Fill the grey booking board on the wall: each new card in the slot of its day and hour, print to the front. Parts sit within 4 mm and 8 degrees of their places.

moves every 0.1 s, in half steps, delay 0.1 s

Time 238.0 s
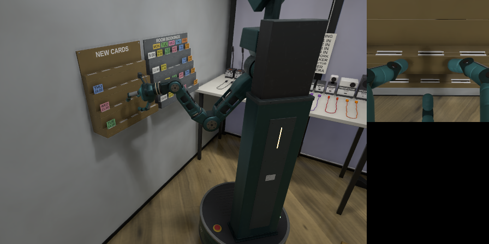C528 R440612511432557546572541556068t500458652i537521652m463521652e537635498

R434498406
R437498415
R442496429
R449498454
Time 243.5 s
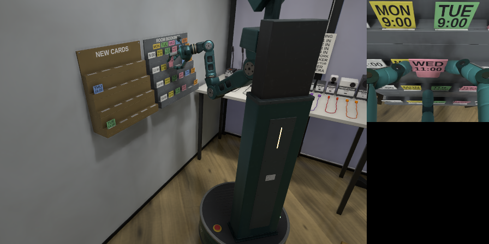C528 R490581600432557545572541556054t500464652i532519652m471517652e553617561

R544486592
R534492583
R522500569
R511506549
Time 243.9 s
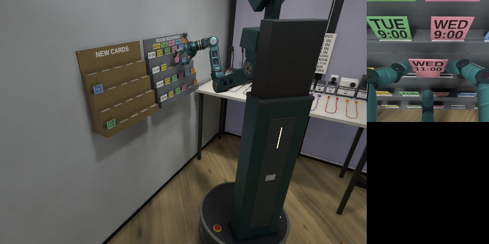C528 R498579619432557545572541556054t500464652i532519652m471517652e562611570

R504508530
R500506515
R500504506
R499504502
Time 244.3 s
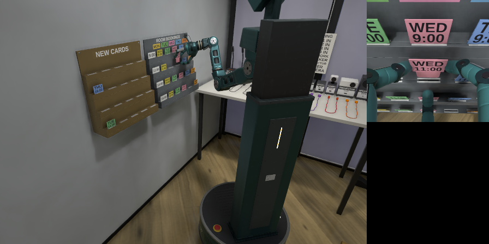C528 R499580624432557545572541556054t500464652i532519652m471517652e564608572

hold
hold
hold
R500512500
R500524500
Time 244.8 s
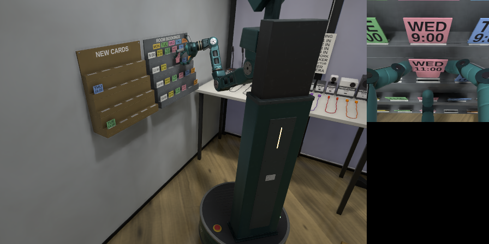C528 R499581625432557546572541556054t500464652i532519652m471517652e564609572

R500530500
R500528500
R500526500
R501528498
